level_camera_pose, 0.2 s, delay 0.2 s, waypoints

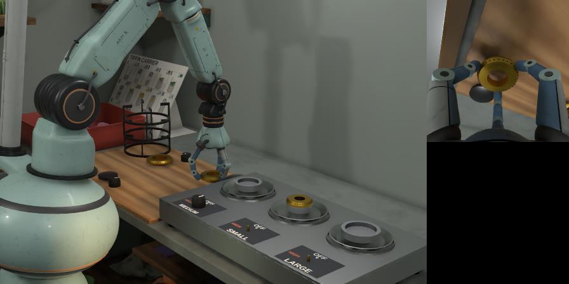R 2 614 1719, 0 100 0, -61 0 79, 69, tips 0 -42 146, 36 21 146, -37 21 146. Base. Camera 673, 0 29 96, 100 -1 0
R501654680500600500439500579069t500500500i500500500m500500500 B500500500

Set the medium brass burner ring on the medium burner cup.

R504644673500600500439500580054t500522494i472484491m528484491 B499500500
